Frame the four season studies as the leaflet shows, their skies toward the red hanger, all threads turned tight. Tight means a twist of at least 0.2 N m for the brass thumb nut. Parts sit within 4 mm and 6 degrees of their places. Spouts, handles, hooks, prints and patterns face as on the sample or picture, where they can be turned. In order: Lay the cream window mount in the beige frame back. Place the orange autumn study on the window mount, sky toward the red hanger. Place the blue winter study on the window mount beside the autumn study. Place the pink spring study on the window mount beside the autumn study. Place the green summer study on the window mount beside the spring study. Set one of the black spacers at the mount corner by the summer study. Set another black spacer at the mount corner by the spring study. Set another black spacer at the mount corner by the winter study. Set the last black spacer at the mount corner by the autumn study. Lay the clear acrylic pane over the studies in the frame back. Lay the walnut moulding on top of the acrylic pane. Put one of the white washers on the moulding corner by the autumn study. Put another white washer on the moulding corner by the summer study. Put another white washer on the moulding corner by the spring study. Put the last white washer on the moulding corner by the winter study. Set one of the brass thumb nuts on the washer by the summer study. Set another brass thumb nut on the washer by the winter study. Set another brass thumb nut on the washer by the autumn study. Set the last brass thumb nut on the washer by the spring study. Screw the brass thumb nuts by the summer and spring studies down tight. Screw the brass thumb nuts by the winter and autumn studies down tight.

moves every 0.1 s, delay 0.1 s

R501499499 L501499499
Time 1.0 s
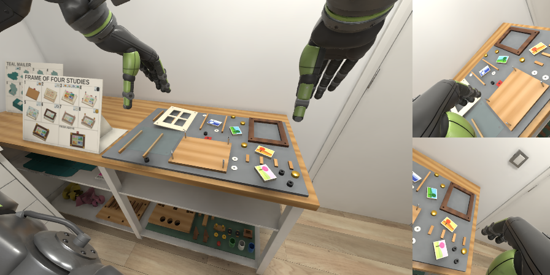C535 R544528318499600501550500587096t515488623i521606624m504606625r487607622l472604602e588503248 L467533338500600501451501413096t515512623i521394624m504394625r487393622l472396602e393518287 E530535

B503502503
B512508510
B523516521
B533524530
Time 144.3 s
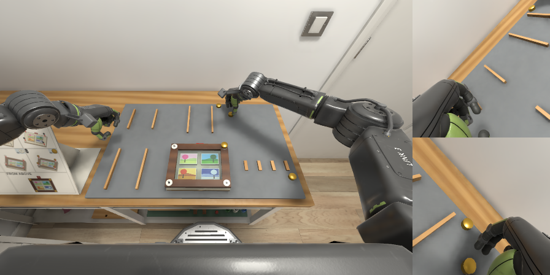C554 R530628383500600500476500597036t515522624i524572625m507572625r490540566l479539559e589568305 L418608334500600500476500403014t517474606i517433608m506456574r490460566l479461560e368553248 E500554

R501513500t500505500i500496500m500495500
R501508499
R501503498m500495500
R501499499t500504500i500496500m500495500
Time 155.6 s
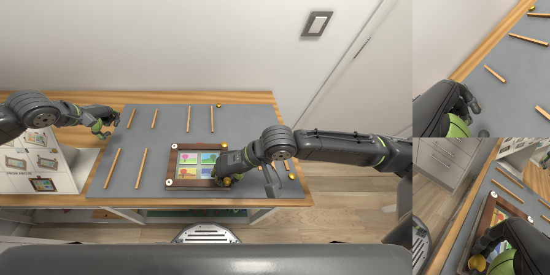C554 R518623296505600496401506514019t515528624i524561625m507564625r490543556l478542551e614571286 L418608334500600500476500403014t517474606i517433608m506456574r490460566l479461560e368553249 E500554

R504487500501504500500t500499500i500501500m499500500
R515484502500501501500t500498500i500502500m500501500
R527486502500501501500t500494500i500508500m500506500r500499502l500499501
R539491504501501501500i499509500r500501504l501497503
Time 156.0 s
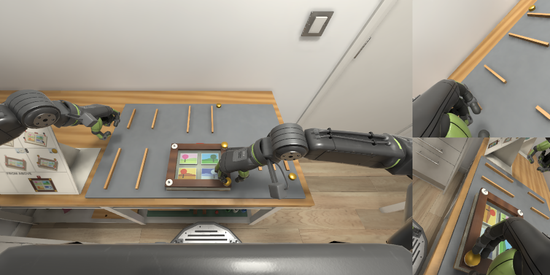C554 R522618297505600496402505521024t515526624i524564625m506566626r490541556l478542551e617569283 L418608334500600500476500403014t517474606i517433608m506456574r490460566l479461560e369553249 E500554

R547497505501501501500r500499505l500498505
R550502506501502501500
R550504507501502501500r500500502l500500502
R550506507500502501500r500500502l500500502
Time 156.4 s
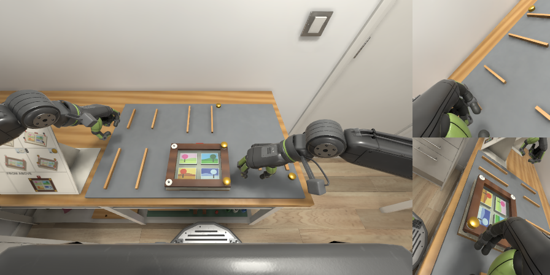C554 R541617300503600498403503523036t515521624i524572625m507572626r490540561l478539556e629562265 L418608334500600500476500403014t517474606i517433608m506456574r490460566l479461560e368553249 E500554

R550507507500501501500
R550508507501501501500r500500502
R549510507501501501500r500500502l501500502
R546511506501501501500
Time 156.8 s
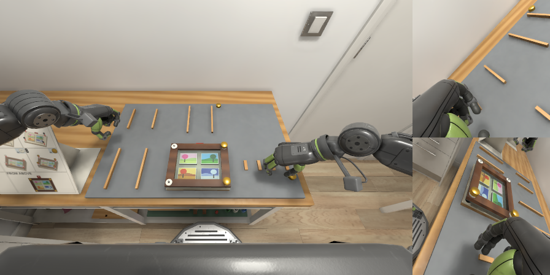C554 R563621303501600499403501526037t514521624i523572625m507572626r490541563l478539557e634555247 L418608334500600500476500403014t517474606i517433608m506456574r490460566l479461560e368553249 E500554

R540512505501501501500r500500502
R530512503l500500501
R520511502500501500500
R510506501
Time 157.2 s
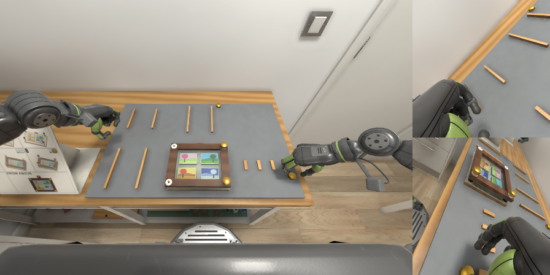C554 R578626305500600500404500527037t515521624i523572625m507572626r490541565l479539559e635552240 L418608334500600500476500403014t517474606i517433608m506456574r490460566l479461560e368553249 E500554

hold
hold
hold
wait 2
R498499500
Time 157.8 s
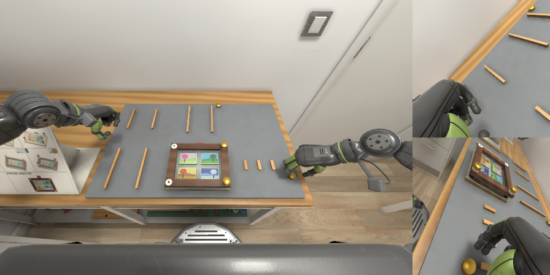C554 R580627305500600500404500528037t515521624i523572625m507572626r490541566l479539559e635552240 L418608334500600500476500403014t517474606i517433608m506456574r490460566l479461560e368553249 E500554

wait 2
R500499500
hold
R500500500
R501508499
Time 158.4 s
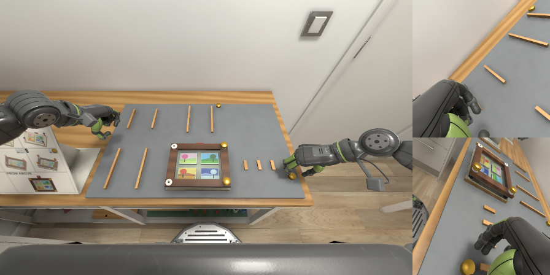C554 R579627306500600500404500528037t515521624i523572625m507572626r490541566l479539559e635552240 L418608334500600500476500403014t517474606i517433608m506456574r490460566l479461560e368553249 E500554

R502516499
R502517499
R501514499t500505500i500495500m500494500
R500508499
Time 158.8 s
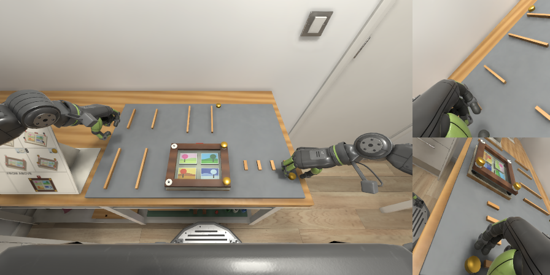C554 R580632306500600500404500528037t515521624i523572625m507572626r490541566l479539559e635554242 L418608334500600500476500403014t517474606i517433608m506456574r490460566l479461560e368553249 E500554

R500503499i500495500m500494500
R500500500501500500500t500504500i500495500m500494500
Rt500504500i500495500m500494500
R500499499t500504500i500495500m500494499
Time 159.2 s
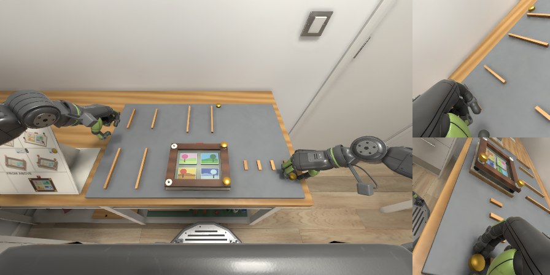C554 R580635306500600500404500528025t515526624i524567626m507565626r490541566l479539559e635554242 L418608334500600500476500403014t517474606i517433608m506456574r490460566l479461560e368553249 E500554

Rt500499500i500494500m500499499
Ri500496500
Rt501507498i500498499m499496498
Rt502514497i499497498m499493498r500500497l500500498
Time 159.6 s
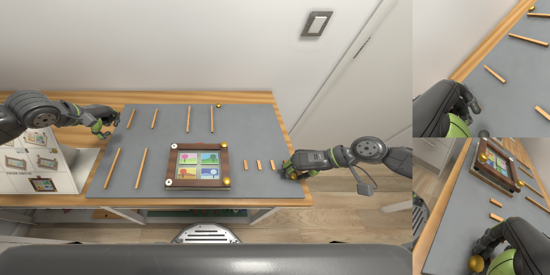C554 R580635306500600500404500528022t514525625i524561626m507563625r490541566l479539559e635554242 L418608334500600500476500403014t517474606i517433608m506456574r490460566l479461560e368553249 E500554

R500498499t501511498i499498499m500495499l501500497
R498491499t501511498i499496499m500495499
R495482500m500494498r499500497l501501497
R484475499i499494498
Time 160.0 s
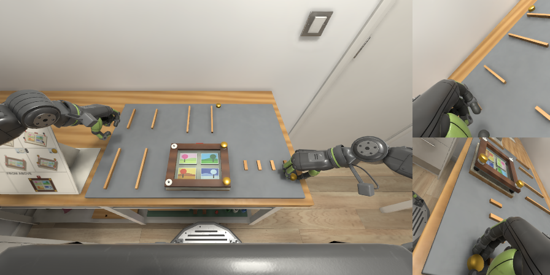C554 R580634305500600500404500528020t515528624i524563626m506562626r491541563l479539557e635554242 L418608334500600500476500403014t517474606i517433608m506456574r490460566l479461560e368553249 E500554

R473472497r500500497l500500498
R462474496500499500500i499495498r500501497l500500498
R454479495t500512497m500493497l500500498
R450484495t501514496i499494498r500501497l500501498e496509527
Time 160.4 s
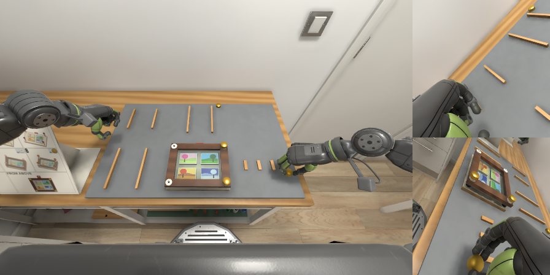C554 R569623305500600500404500527019t515528625i523562625m506562626r490541560l479540554e635553243 L418608334500600500476500403014t517474606i517433608m506456574r490460566l479461560e368553249 E500554

R450488495500500500500t501515496m500492497l500501498
R450490495r500501498
R449492495l500501499
R448494495500500500500r499501499
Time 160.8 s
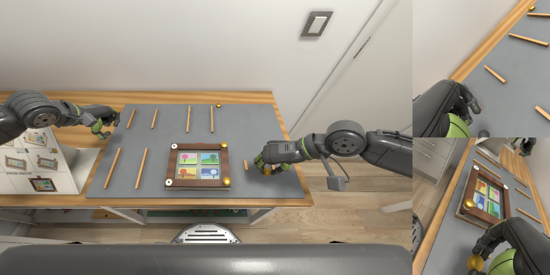C554 R548618303500600500404500527019t515528624i523562625m507562626r490542557l478541552e632558256 L418608334500600500476500403014t517474606i517433608m506456574r490460566l479461560e368553249 E500554

R449495494
R449496494e469515550
R449497495
R449498495
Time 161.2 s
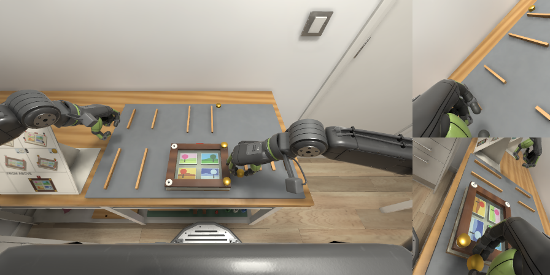C554 R525616301500600500404500526019t515528624i523562625m507562626r490543556l478541551e622566277 L418608334500600500476500403014t517474606i517433608m506456574r490460566l479461560e368553249 E500554

R449499495
R450499494501499500500
R450500494
R449502494e446510530
